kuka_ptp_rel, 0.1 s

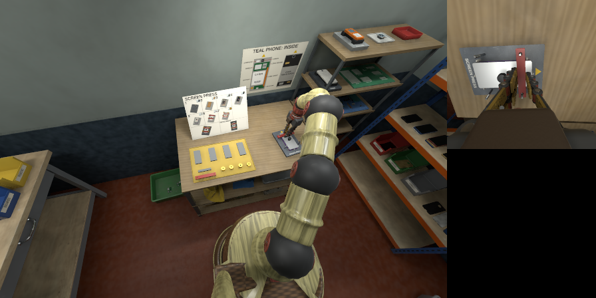R joints 27 54 18 59 1 49 -129, 704 -335 54, 0 1 -100, 98 21 0, 19. Torso joints 289. Base. Camera 50 179 967, 53 -6 -85, -11 -99 0

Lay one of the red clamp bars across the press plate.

GRIP(34.4)
